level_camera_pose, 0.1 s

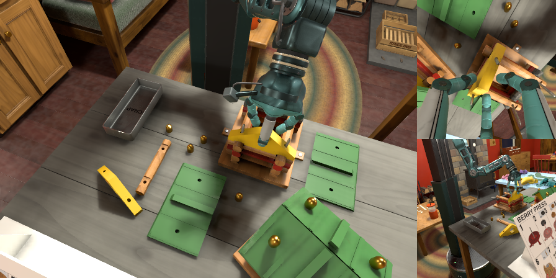R 134 453 337, 0 100 0, 37 0 93, 43, tips 0 -30 152, 26 15 152, -26 15 152. Base. Camera 590, 2 82 57, 100 -2 0
R534613334500600500537500593043t500500500i500500500m500500500 B500500500

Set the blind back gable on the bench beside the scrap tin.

R534613334500600500537500593021t500512500i490494500m510494500
